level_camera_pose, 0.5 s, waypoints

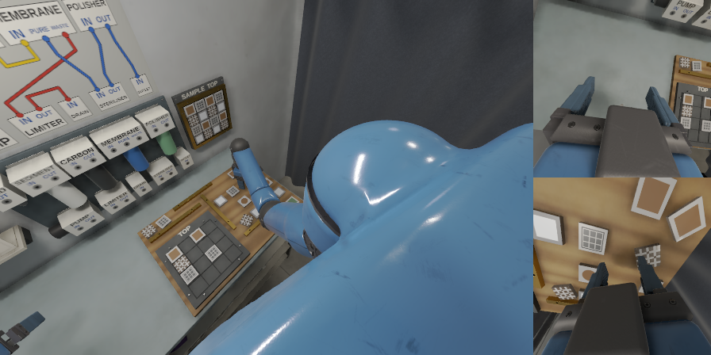R -107 754 588, 0 100 -1, 30 1 95, 56. L -562 554 -6, -44 80 41, 68 0 74, 94. Base. Camera 820, 0 77 63, 100 0 0
R473689397500600499530501595056 L359638249456580541568500574094 B500500500

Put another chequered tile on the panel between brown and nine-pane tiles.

R479691408500600500525500597056
